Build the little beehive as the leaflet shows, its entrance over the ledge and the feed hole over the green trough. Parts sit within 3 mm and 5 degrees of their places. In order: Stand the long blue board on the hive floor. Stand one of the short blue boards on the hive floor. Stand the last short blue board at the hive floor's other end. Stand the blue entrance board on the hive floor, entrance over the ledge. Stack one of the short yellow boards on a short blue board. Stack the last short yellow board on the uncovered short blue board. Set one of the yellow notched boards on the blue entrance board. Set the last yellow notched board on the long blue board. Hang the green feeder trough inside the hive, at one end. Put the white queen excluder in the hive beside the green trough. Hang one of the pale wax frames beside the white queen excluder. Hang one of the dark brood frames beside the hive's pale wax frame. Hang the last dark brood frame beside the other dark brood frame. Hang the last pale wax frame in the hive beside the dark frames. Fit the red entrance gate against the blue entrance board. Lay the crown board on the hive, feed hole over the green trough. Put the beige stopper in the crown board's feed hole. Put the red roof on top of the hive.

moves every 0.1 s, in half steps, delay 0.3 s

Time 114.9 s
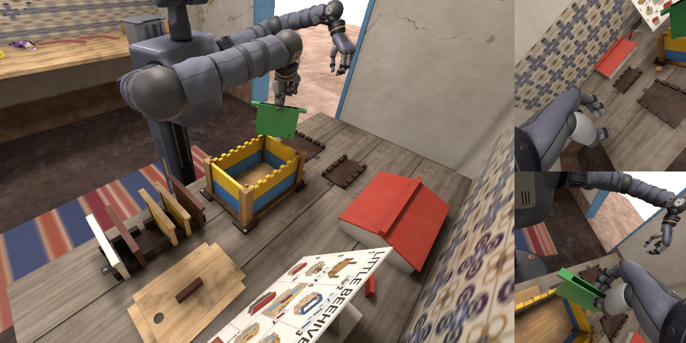C543 R522585425502600499520500598012t514533624i524559625m506560625r490543556l478542551e459547351 L587584502500600499452501588021t515471624i523435625m507435625r490460566l479461559e524561577

hold
hold
hold
hold
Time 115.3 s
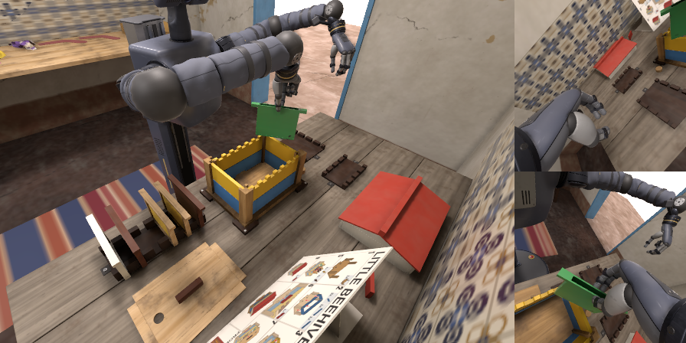C543 R521587424500600500520500598012t514533624i524559625m506560625r490543556l478542551e458547350 L586584501500600500453500588021t515471624i523435625m507435625r490460566l479461559e524561577

R500500497500504500500
R499498496500508500500e487484499
R497498489500518500500t502511497e472470497
R497498483500530500500e459462496
